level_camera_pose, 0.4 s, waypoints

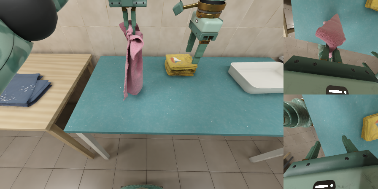R 186 209 381, -1 100 2, 0 -2 100, 71. L -40 150 438, 1 100 1, 100 -1 1, 11. Base. Head 0 49. Camera 552, 0 75 66, 100 0 0
R547552345499600502500498600071 L490537360501600501600499501011 B500500500 E500500

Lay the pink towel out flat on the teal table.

R547551346499600501500499600071 L490537360501600500600499501005
